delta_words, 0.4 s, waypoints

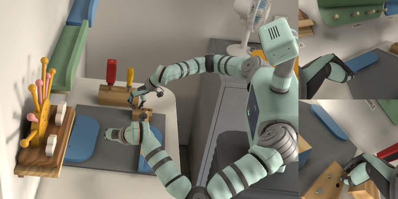R 62 1117 1534, 0 100 0, -100 0 7, 16, tips 13 25 104, 20 53 105, 5 54 105. L -19 1014 1178, 7 82 57, 99 0 -11, 0, tips 13 -34 105, 15 -42 105, 5 -37 60. Base. Camera 1174, 6 57 82, 99 -11 0

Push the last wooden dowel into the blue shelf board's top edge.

R right 0 tipnear 1 cw 1 close 9t500504500i500495500m500495500 L right 0 ccw 1t501496499i501505498m500500498 B500499500
